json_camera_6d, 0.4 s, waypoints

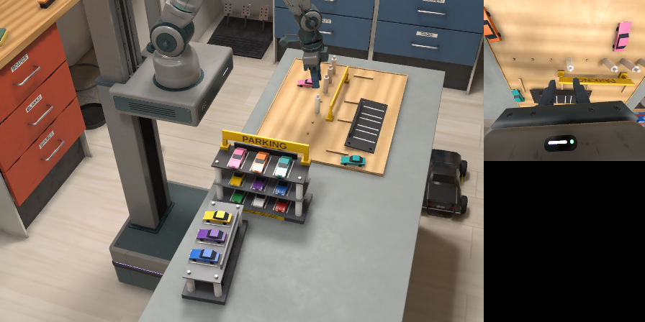R 239 -257 1857, 20 75 63, 23 -66 71, 34. Base. Camera 2041, -4 -74 -67
{"arm": {"position": [0.239, -0.257, 1.857], "rotation": [-0.953, -0.003, 0.304, 0.229, -0.664, 0.712], "gripper": 0.034}, "base": [0.000, 0.000, 0.000]}

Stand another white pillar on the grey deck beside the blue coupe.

{"arm": {"position": [0.249, -0.241, 1.893], "rotation": [-0.952, 0.006, 0.307, 0.226, -0.665, 0.712], "gripper": 0.034}, "base": [0.000, 0.000, 0.000]}
